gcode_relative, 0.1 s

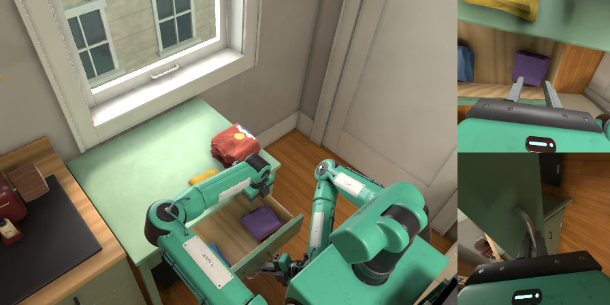R 345 9 672, 74 43 -52, -57 -1 -82, 10. L 510 -115 812, 2 -15 -99, 0 -99 15, 44. Base. Camera -13 468 1912, 52 -43 -74, -64 -77 1

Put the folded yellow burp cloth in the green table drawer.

T1 G91 G1 X0.0 Y0.0 Z0.0 A0.0 B0.0 C0.0 S0.2
T2 G91 G1 X9.2 Y4.7 Z5.1 A-0.6 B0.2 C0.0 S44.0
